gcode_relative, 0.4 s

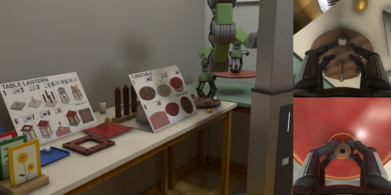R 535 -409 167, 0 0 -100, -36 93 0, 17, tips 19 -15 145, 18 18 145, -18 20 145, -18 -18 145. L 382 5 70, 0 -1 -100, 19 98 -1, 35, tips 18 26 147, 18 -25 147, -18 -26 147, -18 26 147. Base. Camera -1071 1343 514, 82 -52 -22, -54 -84 -2

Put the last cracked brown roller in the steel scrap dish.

T1 G91 G1 X-0.3 Y0.1 Z0.3 A0.0 B0.0 C0.0 S1.7
T2 G91 G1 X48.1 Y-9.1 Z55.3 A0.0 B0.0 C0.0 S35.2
